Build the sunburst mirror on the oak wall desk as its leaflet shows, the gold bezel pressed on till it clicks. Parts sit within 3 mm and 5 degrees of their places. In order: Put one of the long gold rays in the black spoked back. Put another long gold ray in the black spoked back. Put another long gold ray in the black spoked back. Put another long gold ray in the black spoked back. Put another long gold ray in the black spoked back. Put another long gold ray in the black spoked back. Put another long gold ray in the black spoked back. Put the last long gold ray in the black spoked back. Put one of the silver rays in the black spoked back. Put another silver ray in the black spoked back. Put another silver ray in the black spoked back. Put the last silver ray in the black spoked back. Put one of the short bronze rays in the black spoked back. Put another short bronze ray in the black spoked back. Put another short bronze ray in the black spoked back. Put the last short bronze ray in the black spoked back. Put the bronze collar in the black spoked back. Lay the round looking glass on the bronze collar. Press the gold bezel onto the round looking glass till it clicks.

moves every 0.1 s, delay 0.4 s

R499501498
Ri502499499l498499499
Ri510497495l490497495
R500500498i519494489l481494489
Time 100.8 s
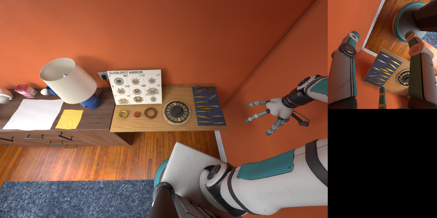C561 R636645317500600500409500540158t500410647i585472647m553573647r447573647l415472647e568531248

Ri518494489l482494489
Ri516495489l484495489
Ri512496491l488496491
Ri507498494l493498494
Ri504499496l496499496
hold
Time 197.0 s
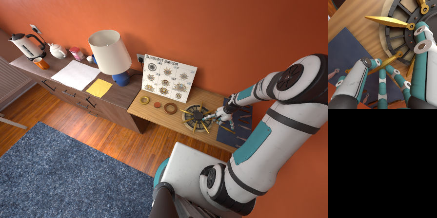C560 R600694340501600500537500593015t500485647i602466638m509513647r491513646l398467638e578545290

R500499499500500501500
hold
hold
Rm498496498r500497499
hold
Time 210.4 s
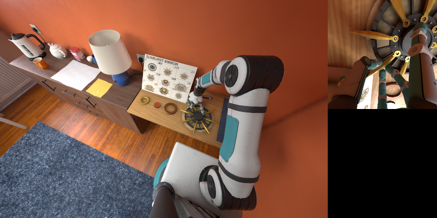C560 R561696373500600500408500462016t500485647i602467638m509512647r490514647l397467638e559555306

R501502499500501500500
hold
hold
Ri505499496m500499499r501497498l497499498
Rt500501500i501500499m500499500r500499500l499500499
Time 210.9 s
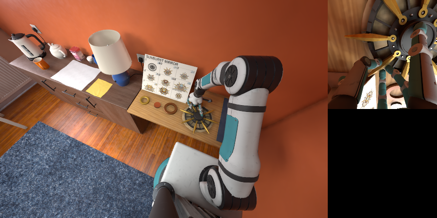C560 R561698373499600502404500473016t500485647i602467638m509512647r490514647l397467638e560556307

Rt500499500i501500500m500501500r500501500l501500500
Rm501501500r500501500l501500501
Rt500499500m501501500r499501500
Rt500499500m501501500r499501500
Rt500497500m502503500r498503500
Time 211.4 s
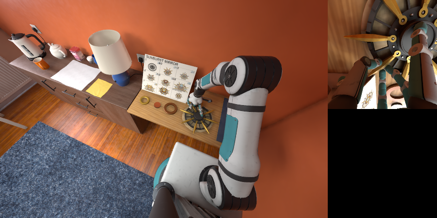C560 R561698373500600502404500473016t500485647i602467638m509513647r490514647l396466637e560557307

Rt500497500r498502500
Rr499501500
hold
Rt500499500
hold
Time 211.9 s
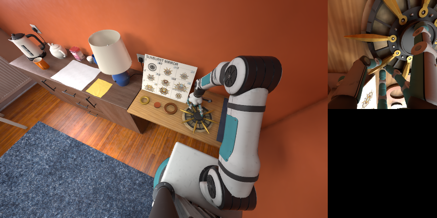C560 R561698373499600502404500473020t500483647i603467638m510514647r489516647l397466638e560557307

hold
R501495499
R501491499
R501487498i504499497l495499496
R503486498500502500500i507498494l493498494
R511490497500505500500i508497493l493498494
R520496495500509500500i506498494l494498494
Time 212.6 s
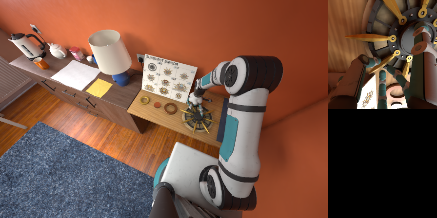C560 R561697373499600502404500473025t500480647i603467638m512516647r488517647l397466638e560556307

R533499493500515501500i504499496
R545499491500520501500i503499498l497499497
R555499489500524500500
R561499488500528500500
R564499487499529500500
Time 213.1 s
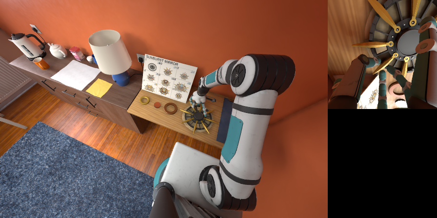C560 R566693372500600502402500481025t500480647i610464632m512516647r488517647l391465632e562553304

R565499487499529500500
R566499487499530499500
R566499487499530499500
R566499487500530499500
R565499487500530499500
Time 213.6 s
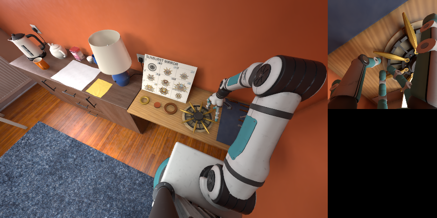C560 R600693366499600501406499534025t500480647i613463629m512516647r488517647l388464629e576554301

R565500487500529500500
R564500487499529500500
R559499488499527499500
R552500490500523499500
R539506492500518499500
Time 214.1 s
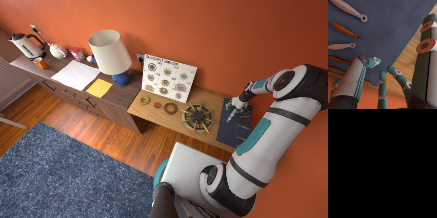C560 R633693360500600501436499577025t500480647i613463629m512516647r488517647l388464629e593558298

R527511494500513499500
R515511497500507499500
R507508498500503499500
hold
hold
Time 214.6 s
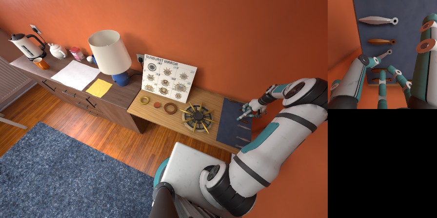C560 R664695354500600500480500598025t500480647i613463629m512516647r488517647l388464629e608568296

hold
hold
R499500500
hold
hold
R499499499
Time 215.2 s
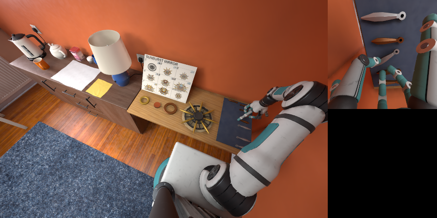C560 R667698353500600500485500599025t500480647i613463629m512516647r488517647l388464629e611572297

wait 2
R500502499
R500506498
R500509498500500501500
R500510499
R500508499
R500505499
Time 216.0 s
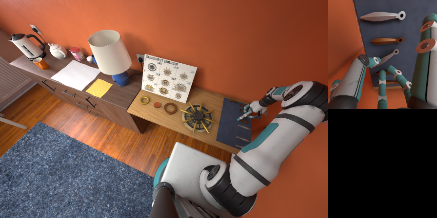C560 R667699354500600500485500599025t500480647i613463629m512516647r488517647l388464629e611572297

hold
Rt500499500
hold
hold
Rt500504500m498497500r502497500
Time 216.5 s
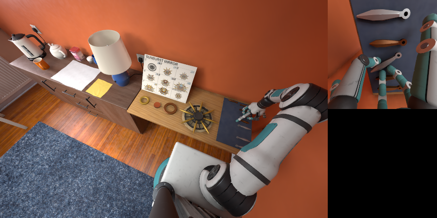C560 R667704353499600500485500599025t500480647i613463629m512516647r488517647l388464629e612575298

Rt500505500m497496500r503496500
Rt500505500m497496500
Rt500501499m499499499r501499499
Rt500503498i497501502m498497498r502497498l502501502
Ri495502504l504501503
Ri494502505r501498499l505501504
Rm499498499l504501504
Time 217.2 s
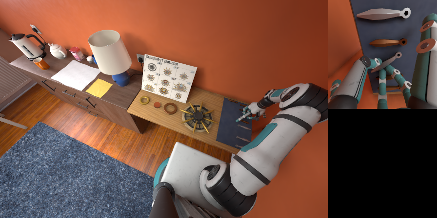C560 R667704353500600500485500599018t500484647i613463629m510513647r490515647l388464629e612575298

Ri496501503l503501503
Ri496501503l504502504
Ri496501503l505502504
R499495499
R499486499
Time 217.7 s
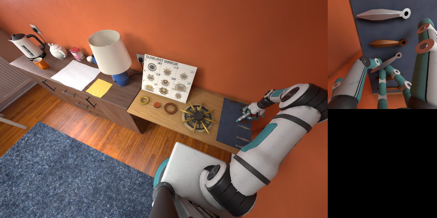C560 R667704353500600500485500599016t500484646i607465634m509513646r491513646l392465633e612575298

R500478500
R499474500
R494478500500498500500m500497499l502500501
R487488501500494500500
R475497505500489500500
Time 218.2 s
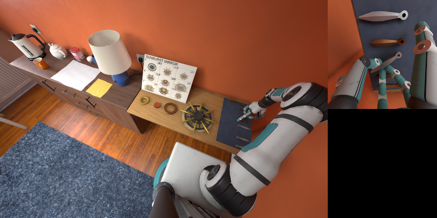C560 R667701353500600500485500599016t500484646i602467637m509513646r491513646l397467637e612574297

R461499509500484500500
R448499511500479500500
R438498512500475500500
R433499513500473500500
R432499514500472501500
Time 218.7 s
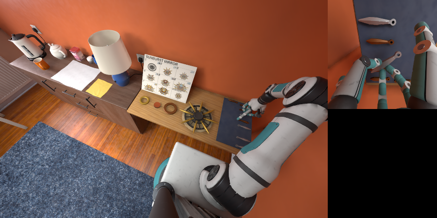C560 R659693355500600500472500596016t500484646i602467638m510512646r491513646l399467638e607567296

R432499514500472501500
R432499514500472501500
R432499514500472501500
R433500513500472501500
R435499513500472501500
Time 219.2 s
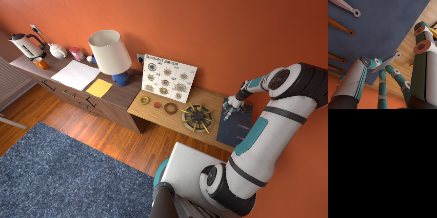C560 R624693363500600500430500571016t500484646i602467638m510512646r491513646l399467638e591558300

R438499513501474501500
R447500511501478501500
R459503508500483501500
R474505505500489501500
R487504502500494501500
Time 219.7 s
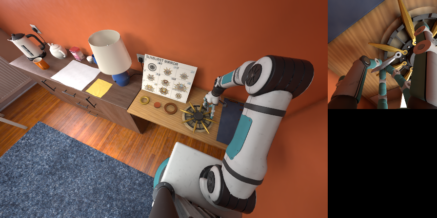C560 R590693370500600499404501529016t500484646i602467638m510512646r491513646l399467638e573555304

R495503500
Rt500503499i499500501m498498499r500499500
R501499499501500500500
hold
hold
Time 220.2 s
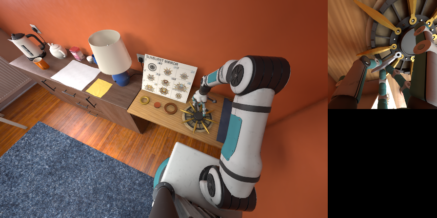C560 R570695374500600499400500501016t500484646i602467638m510512646r491513646l399467638e564556307

R500499498
hold
R501501499500501500500
R501504499
R501505499501501500500
R501505498
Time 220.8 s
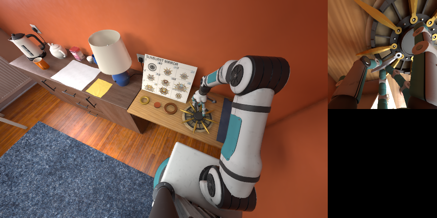C560 R570695374500600500400500500016t500485646i601467638m509513646r490514646l399467638e564556307

R501504498
R500502499
R500501499
hold
hold
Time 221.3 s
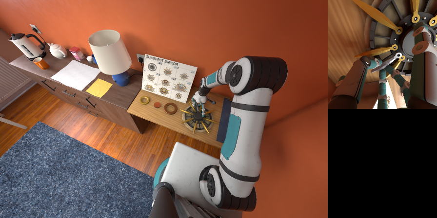C560 R570698374500600500400500502016t500485646i601467638m509513646r490514646l399467638e564558308

Rt500502499m499498499
Rt500501500i499500500m500499500r500499500
Rt500499500i501500500m500501500r500501500
Ri501500500r499501500
Rt500499500i500500501m501501500
Rt500498500i501500499m501501500r499502500
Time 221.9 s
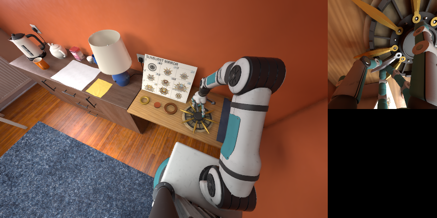C560 R570699374500600500400500502016t500485646i602466638m509513646r490514646l399467638e564558308

Rt500497500i499500500m502502500r498503500
Rt500496500i501500499
Ri498501501
hold
Rt500498500i497501502
